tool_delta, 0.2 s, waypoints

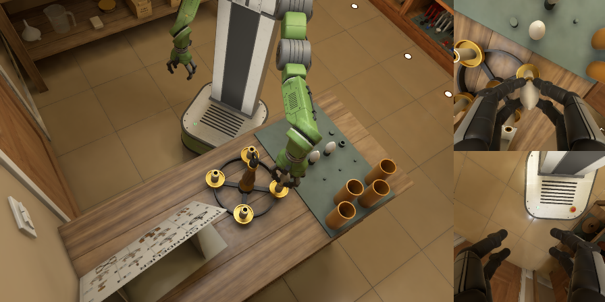R -106 1327 1139, -1 100 0, 92 0 -39, 70, tips 18 -43 147, 18 43 147, -18 43 147, -18 -43 147. L 274 1038 473, 2 100 -3, 84 -3 -54, 10, tips 19 12 146, 18 -13 146, -18 -13 146, -18 13 146. Base. Camera 2029, 7 88 48, 100 -8 0

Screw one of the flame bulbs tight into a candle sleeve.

R500500500500500500501t500500500i500500500m500500500r500500500 L500500505502500500490t500494497i501509496m501508497r501492497 B500500500
